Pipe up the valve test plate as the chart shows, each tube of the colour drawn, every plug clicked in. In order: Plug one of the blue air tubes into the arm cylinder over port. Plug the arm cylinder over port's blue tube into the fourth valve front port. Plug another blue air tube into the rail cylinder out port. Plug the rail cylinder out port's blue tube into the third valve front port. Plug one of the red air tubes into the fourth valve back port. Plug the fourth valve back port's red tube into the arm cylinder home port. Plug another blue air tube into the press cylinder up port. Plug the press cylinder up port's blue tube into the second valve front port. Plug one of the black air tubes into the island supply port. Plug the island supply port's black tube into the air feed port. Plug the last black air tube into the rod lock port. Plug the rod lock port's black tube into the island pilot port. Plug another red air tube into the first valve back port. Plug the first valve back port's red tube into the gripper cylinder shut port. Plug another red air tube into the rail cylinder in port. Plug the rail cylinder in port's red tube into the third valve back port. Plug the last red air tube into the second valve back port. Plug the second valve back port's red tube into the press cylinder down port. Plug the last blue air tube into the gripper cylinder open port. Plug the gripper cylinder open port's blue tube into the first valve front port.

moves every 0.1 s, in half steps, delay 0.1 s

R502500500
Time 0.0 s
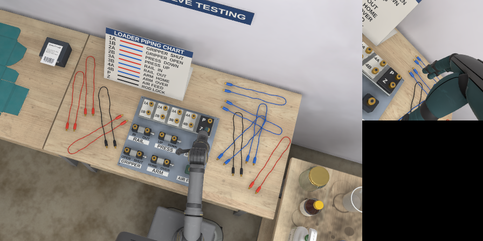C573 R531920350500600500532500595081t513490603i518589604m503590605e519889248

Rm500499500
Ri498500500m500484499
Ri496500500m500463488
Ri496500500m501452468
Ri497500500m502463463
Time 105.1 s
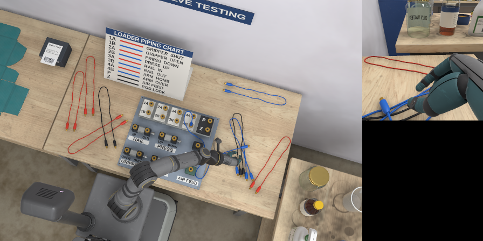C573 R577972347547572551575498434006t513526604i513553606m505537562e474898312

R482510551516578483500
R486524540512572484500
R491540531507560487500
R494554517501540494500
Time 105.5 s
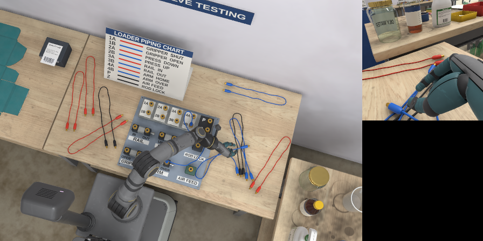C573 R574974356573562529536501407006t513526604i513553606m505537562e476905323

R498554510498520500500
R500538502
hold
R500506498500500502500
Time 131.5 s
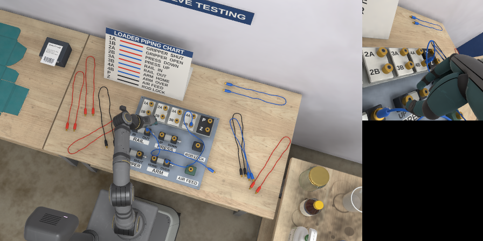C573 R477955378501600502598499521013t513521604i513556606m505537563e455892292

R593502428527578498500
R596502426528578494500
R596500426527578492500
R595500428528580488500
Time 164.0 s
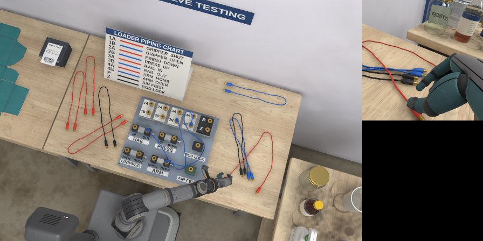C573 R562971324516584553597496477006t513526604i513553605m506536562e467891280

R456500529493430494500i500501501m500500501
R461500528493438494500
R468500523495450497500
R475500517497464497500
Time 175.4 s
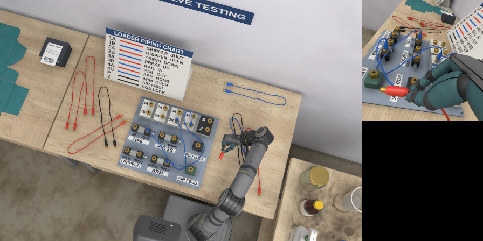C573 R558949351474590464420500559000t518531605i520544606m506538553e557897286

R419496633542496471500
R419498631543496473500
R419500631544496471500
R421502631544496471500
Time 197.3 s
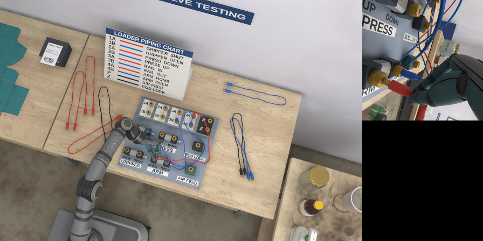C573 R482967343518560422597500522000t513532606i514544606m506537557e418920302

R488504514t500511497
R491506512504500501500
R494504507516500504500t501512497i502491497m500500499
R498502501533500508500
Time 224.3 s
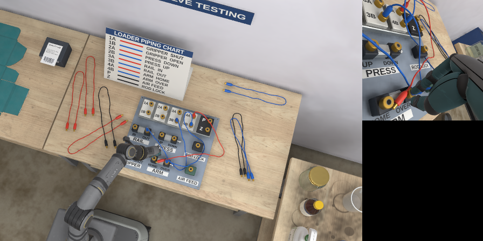C573 R481959345503600492595500531002t510528604i517548607m505537561e416894272

R513486497495426497500t501497500m500500501
R517494496497424497500i498501499
R520498494497422497500t501500500
R520498494497422495500t501501500i499499500
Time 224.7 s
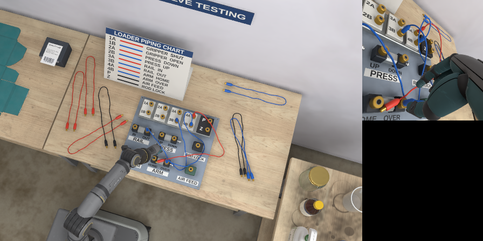C573 R483955344508599491576500565015t511520604i515558606m505537562e416893267

R518500494497422495500i499499500
R518500494498422493500t501501500
R518504494499422496500t501501500i499499500
R518508494499422494500
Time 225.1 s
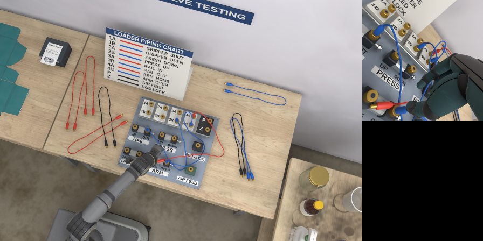C573 R486955343513599493543500590014t512521604i513558606m505537562e420892264

R515518495499422494500
R511532496501424494500
R509554498501434496500
R505574497501448496500
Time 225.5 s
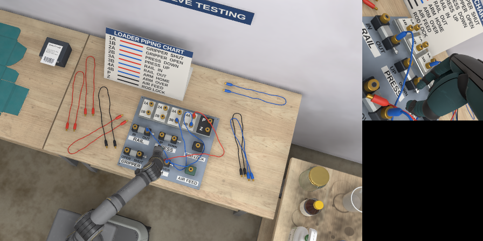C573 R488958342518598499501500600013t512522604i513557606m505537562e427895264

R502580499500466498500
R500572500
R500546500
R500524500
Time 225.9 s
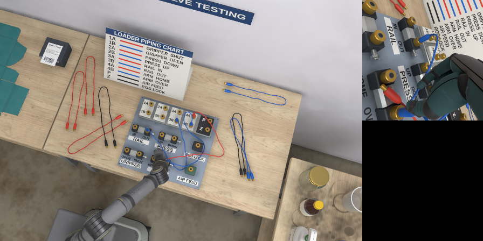C573 R489969342519598504478500597013t512522604i513557606m505537562e434898265

hold
R500502500
hold
hold
R498508500
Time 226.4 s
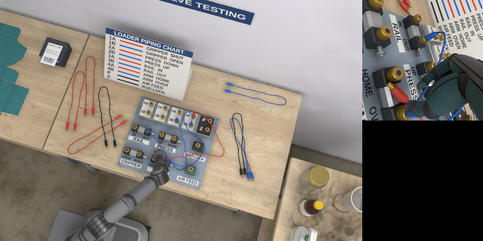C573 R489972342519598504477500597013t512522604i513557606m505537562e435899265

R496520501
R494532501
R492538500
R492534500
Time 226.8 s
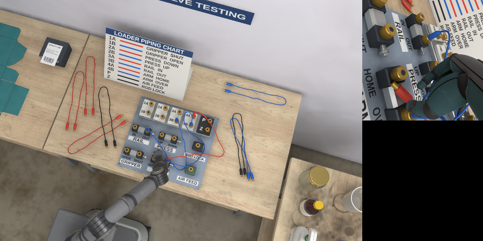C573 R488976342519598504477500597013t512522604i513557606m505537562e436899265

R494526499
R496516499
hold
hold
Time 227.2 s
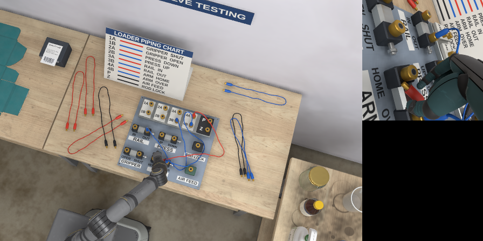C573 R487980342519598504477500597013t512522604i513557606m505537562e437900266

Rt500502500i500496500
Rt500504500i500493500
Rt500504500
Rt500504500i501493499
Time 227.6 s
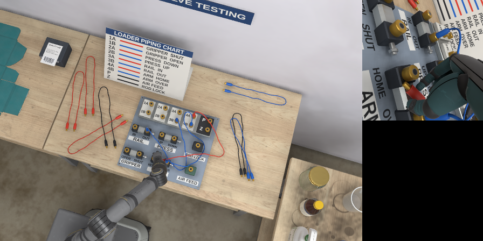C573 R487980342519598504477500597008t513524604i513553606m505537562e437900266

Rt500504500i501493500
Rt500504500i501495500
Rt500503499i500496498
Rt501507497i501492496m500500497
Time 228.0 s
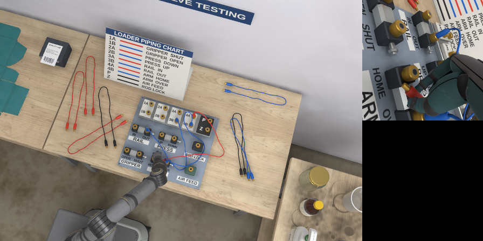C573 R487980342519598504477500597004t512526605i513549607m505537562e437900266

hold
Rt501509498i501492498
Rm500500497
hold
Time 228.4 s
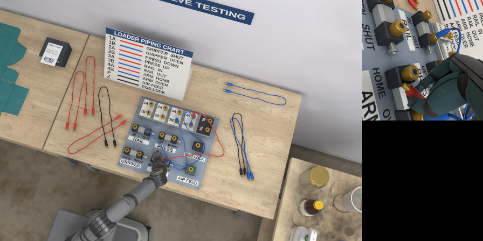C573 R487980342519598504477500597004t513526604i513548606m505537560e437900266

hold
Ri502491497m500500497
hold
R501494502
R501486502m500500498
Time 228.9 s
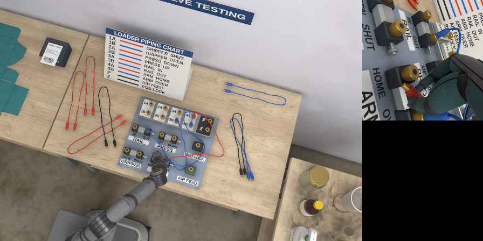C573 R487980342519598504477500597003t513527605i514548606m505537556e437900266

R500474500
R500466500
R500466500
hold
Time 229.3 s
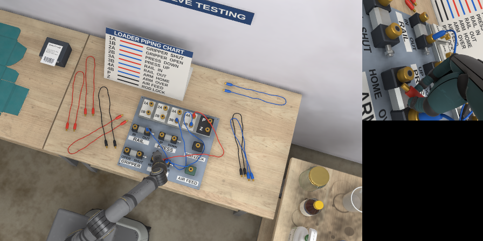C573 R487977342519598504477500597004t513526605i514548606m505537554e436899265

hold
hold
hold
R500480500
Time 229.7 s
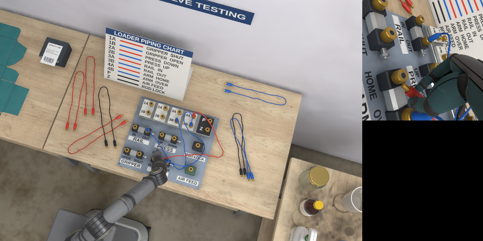C573 R487974342519598504477500597004t513526605i514548606m505537554e435898265

R500460500
R499428498500498502500
R497410495499492504500
R488406483497476505500
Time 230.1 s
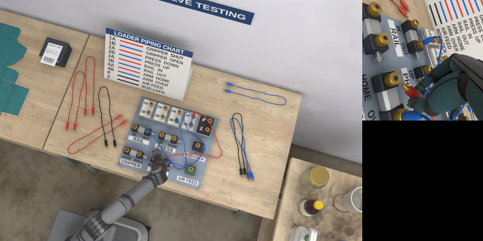C573 R487967342518598505477500597004t513526605i514548606m505537554e433897265

R476418470496464509500
R472444462496460509500t502508498m500501499
R473468465498466508500
R483488477499480506500
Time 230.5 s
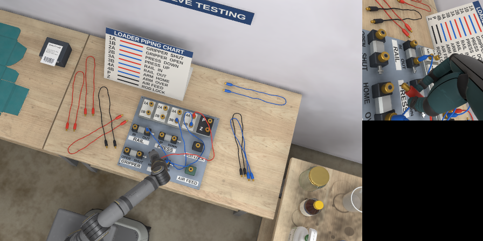C573 R483955337513599505460500592004t513526605i514548606m505537554e431896263

hold
hold
hold
hold
hold
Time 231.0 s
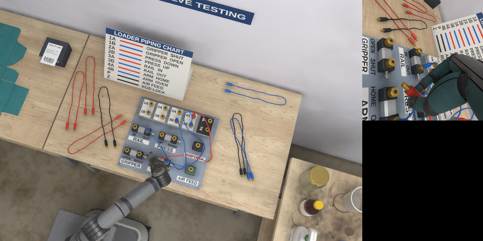C573 R482954335511599506454500589004t513526605i514548606m505538553e431896262

hold
R502500500
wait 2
B501497500
B502490500
R502502500 B505479500
B507467500
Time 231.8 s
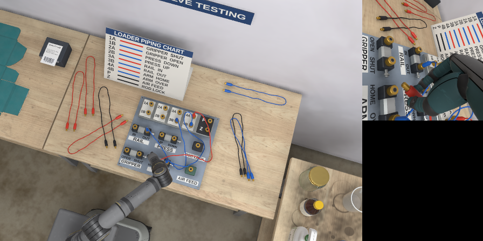C573 R484954335511599506454500589004t513526605i514548606m505538553e433896262

B510455500
B512446500
B514439500
B515434499
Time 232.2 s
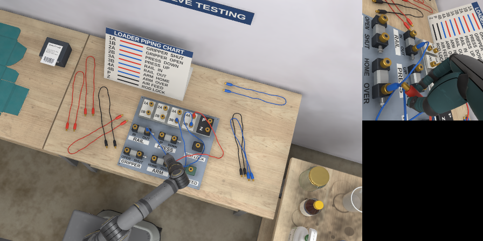C573 R500954334511599506454500589004t513526605i514548606m505538553e450896260

B516431499
B516429500
B515430500
B515434500
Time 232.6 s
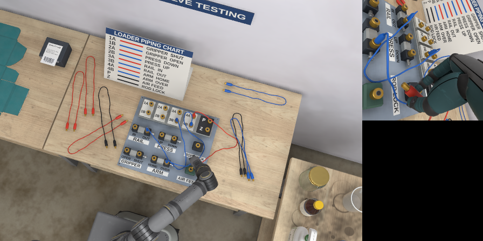C573 R531954332511599506454500589004t513526605i514548606m505538553e477896258

B514440499
B512447500
B510455500
B507466500
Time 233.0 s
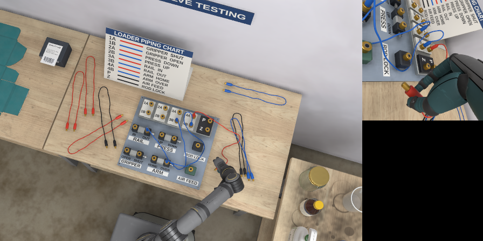C573 R556955330511599506455500589004t513526605i514548606m505538553e502896256

B505478500
B502490500
hold
hold
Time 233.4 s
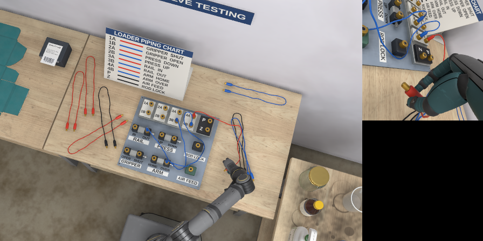C573 R564955329511599506455500589004t513526605i514548606m505538553e513896255

hold
hold
hold
R500502490500488502500
R499506477497474503500
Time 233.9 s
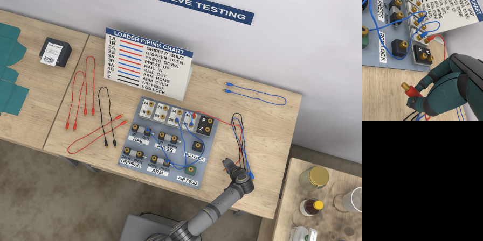C573 R563954329511599506455500589004t513526605i514548606m505538553e513896255

R498516458496456507500
R495528445494444509500
R493546433491434510500
R494564431489428510500
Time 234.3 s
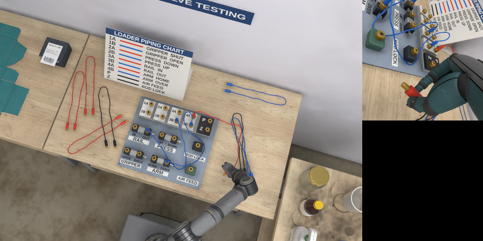C573 R563956324507600506439500579004t513526605i514548606m505538553e516898255

R497588446490426508500
R498608465490430508500
R498622483493450504500
R499624494493472502500
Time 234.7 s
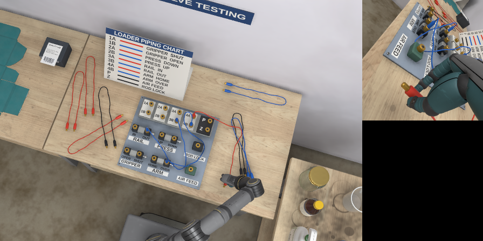C573 R562969314501600502413500549004t513526605i514548606m505538553e525904258

R499608498
R498584500
R500550502
R500524500
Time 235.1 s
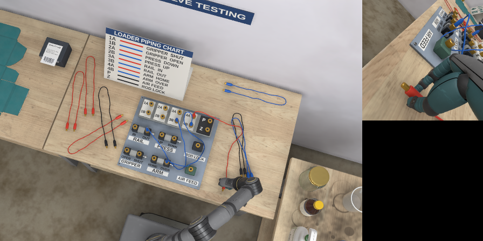C573 R562986313500600500407500538004t513526605i514548606m505538553e531911261

hold
hold
hold
hold
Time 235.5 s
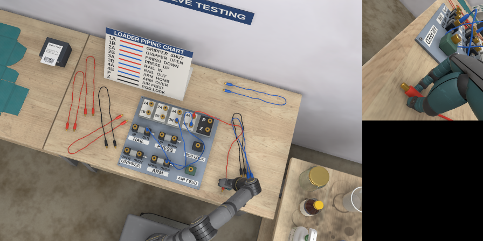C573 R562990313500600500407500538004t513526605i514548606m505538553e532912261

hold
R500498502
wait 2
Rt501504499i500496499
Rt499500500i500499500
Rt500499500i500501500
Rt500498500i500501500
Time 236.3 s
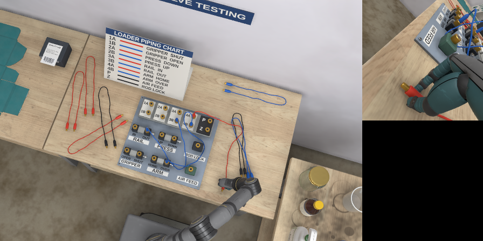C573 R562990313500600500407500538005t514526605i514549606m505538553e532911261

Rt500498500i500502500
Rt500497500i500503500
Rt500495500i499507500m500499503
Rt500497499i499506499
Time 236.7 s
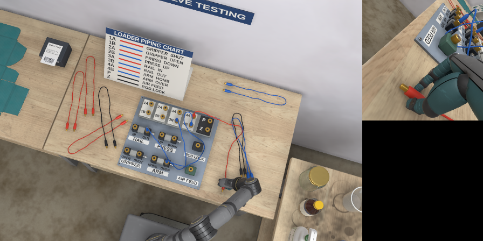C573 R562990313500600500407500538008t513523605i514551606m505538553e532911261

Rt500500499m500499506
Rt500501500
hold
Rm500500502
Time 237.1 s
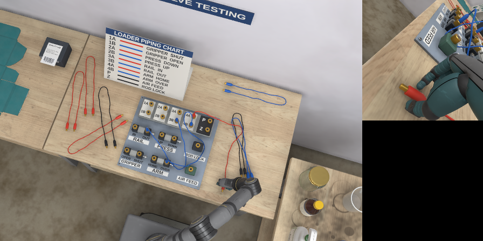C573 R562990313500600500407500538013t513521604i513556605m505536559e532911261

Rm500500502
R500498500
Rm500500502
R500496500
R500484500
R500460500
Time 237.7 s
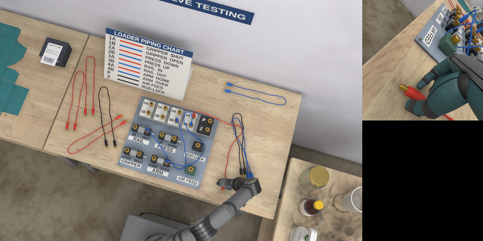C573 R561990313500600500407500538013t513521605i513557605m506536562e532911261

R491428504493500502500
R473398510482500508500
R440398521466500514500t500505500i500496500
R402422530452500519500t500505499i500496499
